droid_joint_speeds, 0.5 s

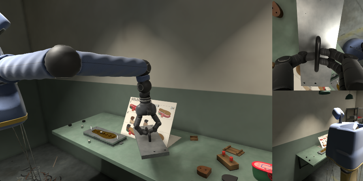R joints 109 79 -118 93 -80 3 -44, 629 -738 176, 0 0 -100, -84 55 0, 7, tips 0 -16 159, 15 13 161, -15 13 161. Torso joints 797. Base. Camera -33 -1476 620, 62 76 -20, 76 -64 -8

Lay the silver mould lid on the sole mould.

[-0.03, -0.04, 0.03, 0.29, 0.02, -0.04, -0.35, 1.00, 0.000, 0.000, 0.000, 0.000, 0.000, 0.000, 0.000, 0.000, 0.000, 0.000, 0.000, 0.000, 0.000]
